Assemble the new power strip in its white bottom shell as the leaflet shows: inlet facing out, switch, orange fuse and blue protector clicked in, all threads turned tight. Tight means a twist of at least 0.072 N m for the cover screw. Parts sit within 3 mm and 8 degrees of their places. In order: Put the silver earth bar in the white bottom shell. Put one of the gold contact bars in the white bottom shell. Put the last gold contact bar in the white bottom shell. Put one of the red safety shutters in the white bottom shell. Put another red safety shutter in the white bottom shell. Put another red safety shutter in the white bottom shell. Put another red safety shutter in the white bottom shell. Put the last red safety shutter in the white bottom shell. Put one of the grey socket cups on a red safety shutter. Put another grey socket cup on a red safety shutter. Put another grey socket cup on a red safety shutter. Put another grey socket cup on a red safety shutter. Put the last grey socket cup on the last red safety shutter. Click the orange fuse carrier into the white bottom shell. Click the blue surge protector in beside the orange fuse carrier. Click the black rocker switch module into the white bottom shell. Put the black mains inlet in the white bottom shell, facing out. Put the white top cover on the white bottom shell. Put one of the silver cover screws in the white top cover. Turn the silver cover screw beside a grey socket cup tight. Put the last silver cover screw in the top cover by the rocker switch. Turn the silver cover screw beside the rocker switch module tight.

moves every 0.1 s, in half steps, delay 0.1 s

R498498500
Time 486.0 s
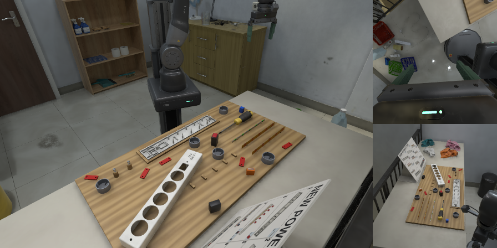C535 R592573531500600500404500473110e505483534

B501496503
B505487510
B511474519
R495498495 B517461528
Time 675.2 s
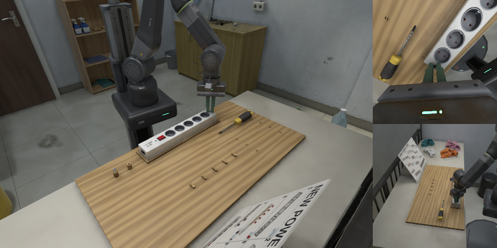C535 R524624447499600500407499536008e484488479

R498498499498620499500
R498498499498622499500
R498498499498614499500
R498498499500570500500
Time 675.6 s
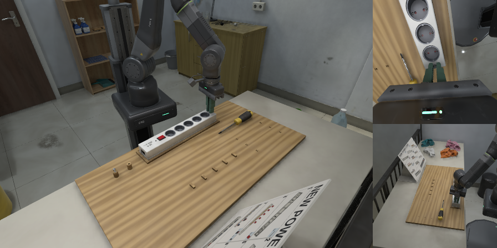C535 R524624447500600500460500591008e484488479

R498498499500526500500
hold
hold
R498498499500500500510
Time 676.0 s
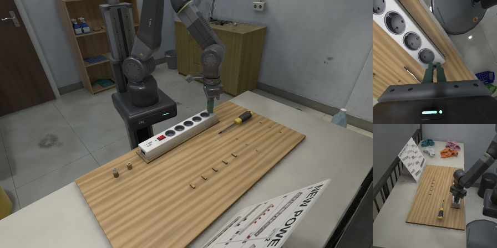C535 R524624447500600500490500600008e484488479

R498498499500500500506
hold
hold
R500500500498490499500
R499500502500450500500
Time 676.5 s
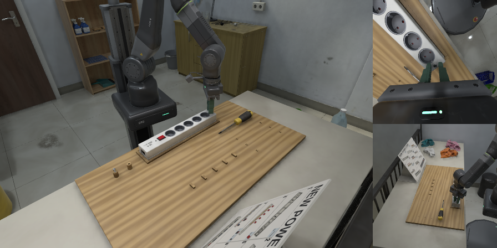C535 R524623447500600500490500599014e484488479

R497500501500406500500
R497498501501384498500
R497498501500380500500
R498498499500380500500
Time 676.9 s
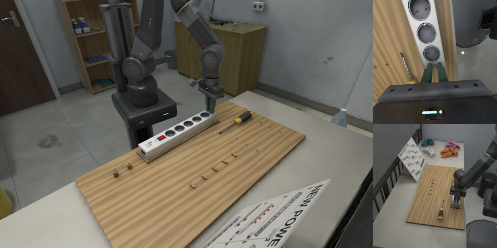C535 R524623447500600500429500570014e484488479

R500500500500380500500
R500500500500378500500
R497498501500378500500
R497498501502380501500
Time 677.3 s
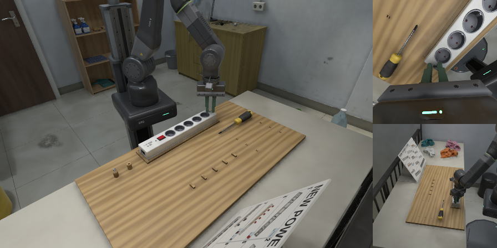C535 R524624447500600500400500500014e484488479

R498498499500380500500
R500500500500380500500
R497500501500380500500
R498498499500380500500
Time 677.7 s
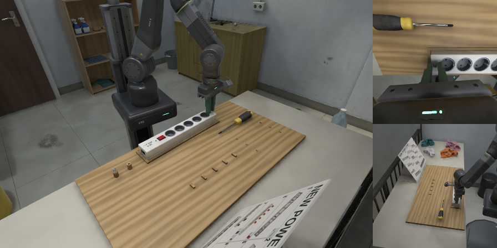C535 R524623447500600500447500415014e484488479

R498498499500378500500
R500498500500378500500
R500500500500380500500
R498500499500380500500
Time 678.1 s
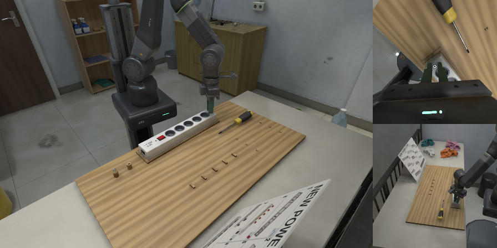C535 R524623447500600500533500406014e484488479

R497498501500380500500
R497498501500380500500
R497498501500378500500
R498500499500378500500
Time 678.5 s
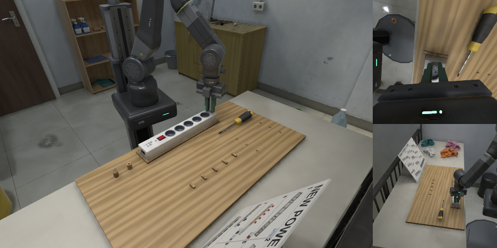C535 R524623447500600500594500466014e484488479

R500500500500380500500
R500500500500380500500
R497498501500388500500
R497498501501428498500
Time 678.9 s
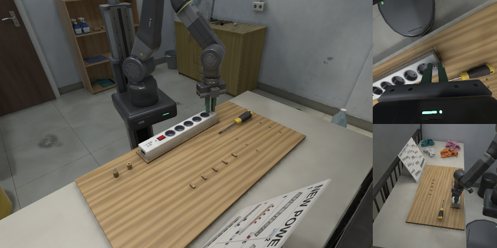C535 R524623447500600500585500552014e484488479

hold
R498500499500496500500
hold
R500498500500500500486
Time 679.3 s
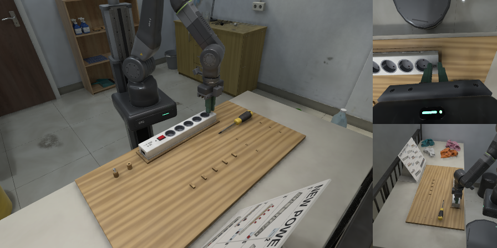C535 R524623447500600500572500569014e484488479

hold
hold
hold
hold
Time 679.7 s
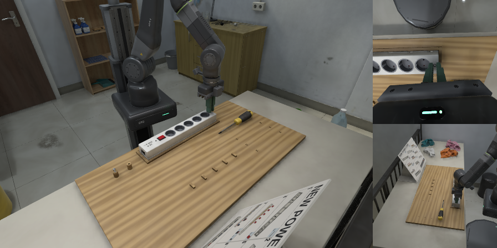C535 R524623447500600500572500569008e484488479

hold
R498500499500510500500
R498500499500550500500
R498500499500594500500
R497500501500616500500
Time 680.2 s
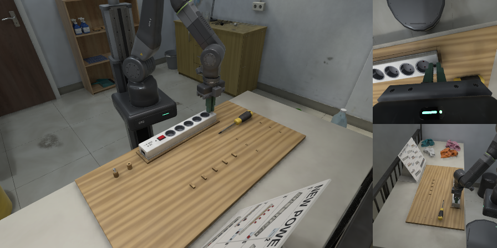C535 R524623447500600500587500549008e484488479

R497500501500620500500
R498500499500620500500
R498500499500622500500
R498500499500622500500
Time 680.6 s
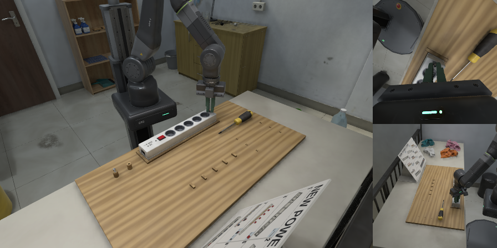C535 R524623447500600500588500453008e484488479

R498500499500620500500
R500500500500620500500
R500500500500620500500
R500500500500620500500
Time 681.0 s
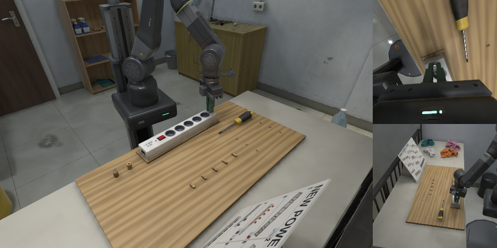C535 R524623447500600500529500404008e484488479

R498500499500622500500
R498500499500622500500
R498500499500620500500
R498500499500620500500
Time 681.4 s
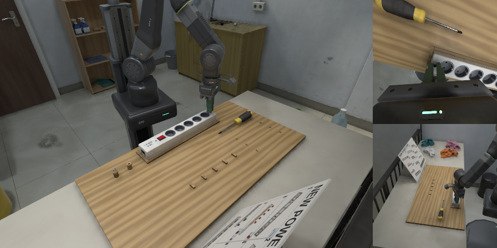C535 R524623447500600500435500424008e484488479

R498500499500620500500
R498500499500622500500
R498500499500622500500
R498500499500620500500
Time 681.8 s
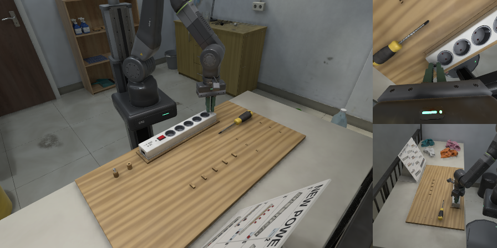C535 R524623447500600500400500504008e484488479

R498500499500620500500
R498500499500620500500
R498500499500620500500
R498500499500622500500
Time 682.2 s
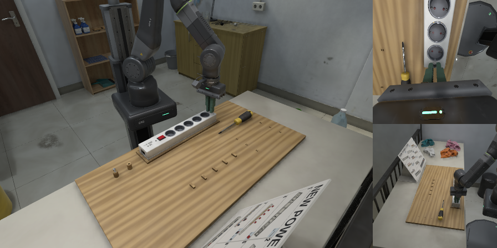C535 R524623447500600500440500580008e484488479

R498500499500614500500
R498500499500572500500
hold
hold
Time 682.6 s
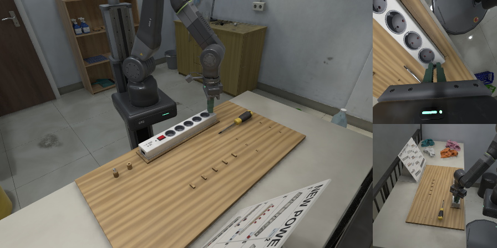C535 R524623447500600500490500600008e484488479

hold
R498500499500500500510
R498500499500500500506
hold
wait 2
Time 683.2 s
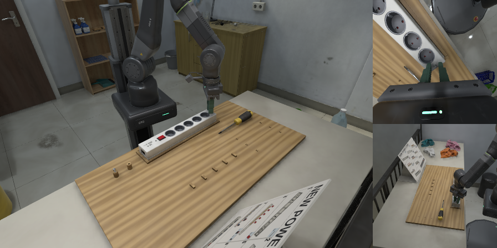C535 R524623447500600500490500600016e484488479

hold
R499500502500474500500
R499500502500426500500
R497500501500392500500
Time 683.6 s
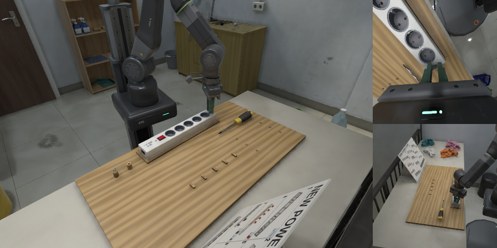C535 R524624447500600500476500597014e484488479

R498498499500380500500
R498498499500380500500
R500500500500380500500
R499500502500378500500
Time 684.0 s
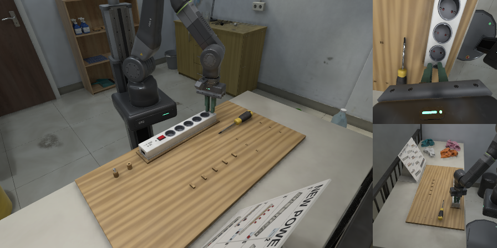C535 R524623447500600500410500544014e484488479

R497498501500378500500
R498498499500380500500
R498500499500380500500
R498500499500380500500
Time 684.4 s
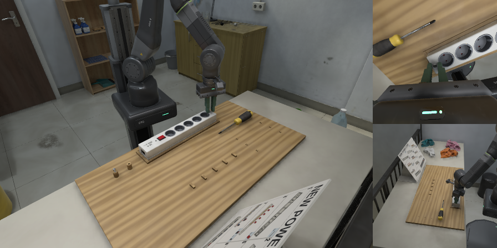C535 R524623447500600500415500447014e484488479

R497500501500380500500
R500498500500378500500
R500498500499378502500
R498500499499380502500
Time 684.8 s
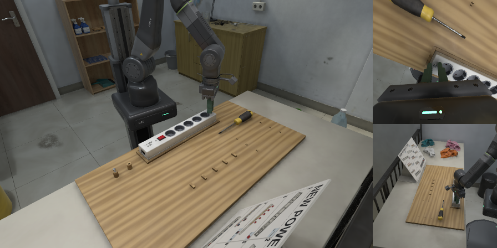C535 R524623447500600500489500401014e484488479

R497500501500380500500
R497500501500380500500
R498498499500380500500
R500498500500378500500
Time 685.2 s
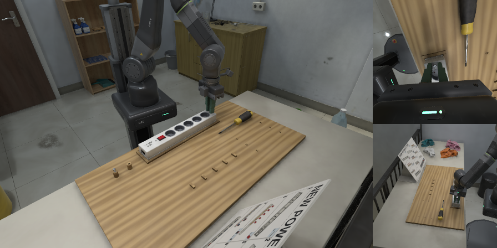C535 R524624447500600500562500421014e484488479

R500498500500378500500
R497500501500380500500
R497500501500380500500
R498500499500380500500
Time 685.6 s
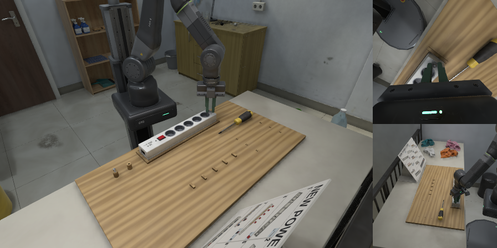C535 R524624447500600500600500499014e484488479

R500498500500378500500
R500498500500406500500
R497498501500454500500
hold
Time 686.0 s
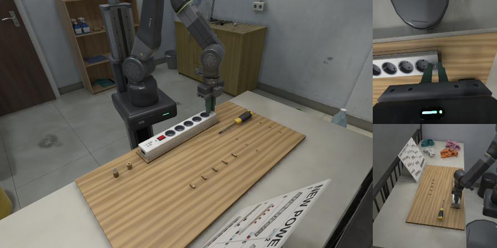C535 R524623447500600500574500568014e484488479

R498500499
hold
R500500500500500500486
hold
hold
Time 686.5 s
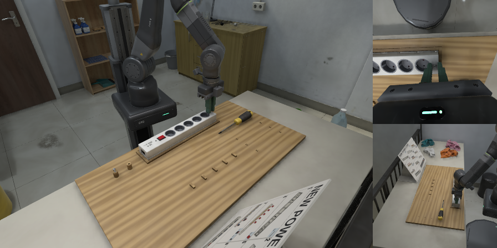C535 R524624447500600500572500569014e484488479

hold
hold
hold
R497498501500526500500
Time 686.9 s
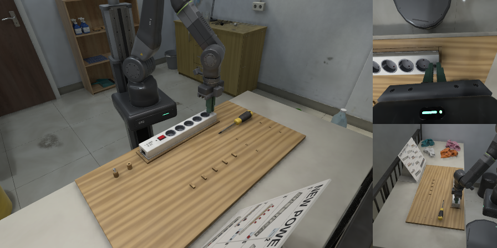C535 R524624447500600500572500569008e484488479

R497498501500574500500
R498498499500608500500
R498498499500620500500
R498500499500622500500
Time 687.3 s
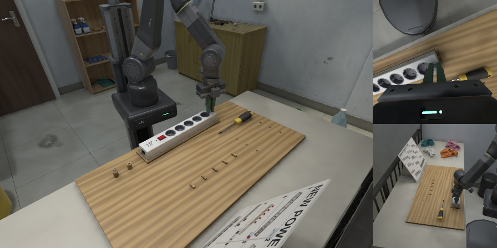C535 R524624447500600500598500518008e484488479

R497500501500620500500
R497500501498620499500
R500500500498620499500
R500500500500620500500
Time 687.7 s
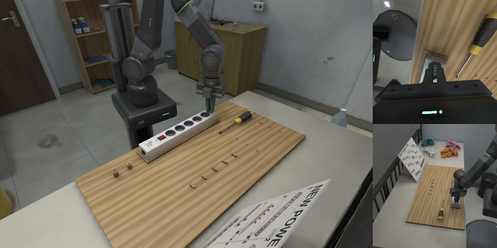C535 R524624447500600500576500434008e484488479

R500500500500622500500
R500500500500622500500
R500500500501620498500
R498500499498620499500
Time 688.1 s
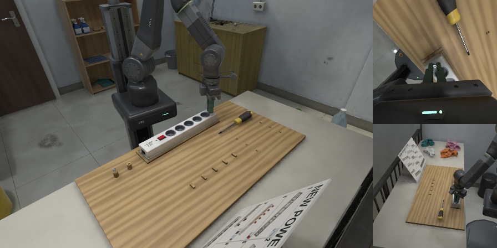C535 R524624447499600500496500400008e484488479

R498500499498622499500
R498500499500622500500
R498500499500620500500
R498500499500620500500
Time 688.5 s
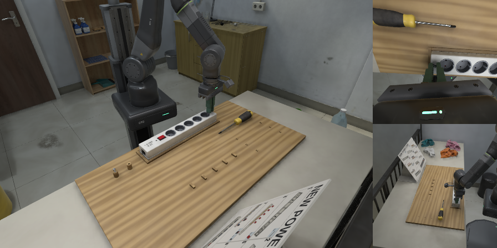C535 R524624447500600500426500432008e484488479

R498500499498620499500
R498500499498620499500
R498500499500622500500
R498500499500622500500
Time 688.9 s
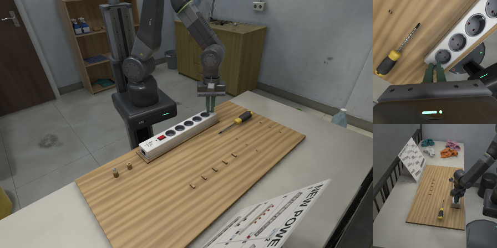C535 R524624447500600500403500526008e484488479

R498500499498620499500
R498500499498620499500
R498500499500620500500
R498500499500594500500
